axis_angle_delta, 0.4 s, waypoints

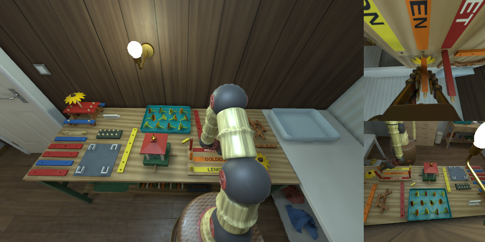R 333 -355 106, -31 -81 -50, 93 -36 1, 17. Base. Camera 51 161 926, 63 -24 -74, -35 -94 0

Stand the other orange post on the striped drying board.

position: 0.0 0.2 0.0; rotation: -0.19 -0.42 -0.89 0.2; gripper: 0.7
base: 0.0 0.0 0.0
